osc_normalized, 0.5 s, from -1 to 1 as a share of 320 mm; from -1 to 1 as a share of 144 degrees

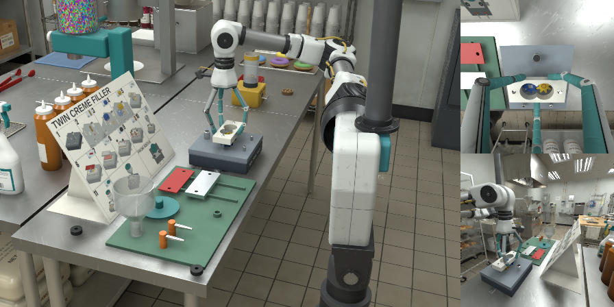R 405 -465 98, -2 1 -100, -61 -79 0, 65, tips 0 -35 198, 30 16 198, -42 23 200. Base. Camera 101 1039 808, 16 -87 -46, -98 -20 2

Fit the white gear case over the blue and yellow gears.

[0.000, 0.000, -0.041, 0.000, 0.000, 0.000, 0.43, 0.000, 0.000, 0.000, 0.000, 0.000, 0.000, 0.000, 0.000, 0.000, 0.000, 0.000, 0.000]
